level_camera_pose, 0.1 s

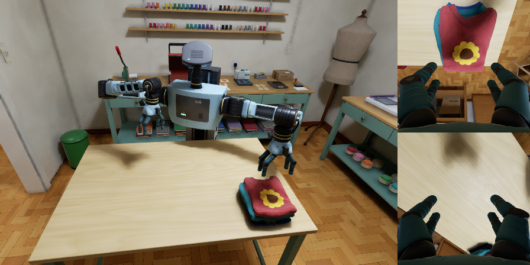R -216 557 918, -7 99 -12, 63 14 77, 94, tips 18 -55 131, 19 55 131, -19 55 131, -19 -55 131. L 323 556 635, 2 99 -14, 99 0 13, 95, tips 19 56 131, 19 -56 132, -19 -55 131, -19 55 131. Base. Camera 788, 2 53 85, 100 -4 0
R446639480493599488563514577094t500500500i500500500m500500500r500500500 L581639409502599486599500513095t500500500i500500500m500500500r500500500 B500500500

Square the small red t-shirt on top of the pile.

R446639480493599488563514577095i500501500r500499500 L579638422501599488599500513095
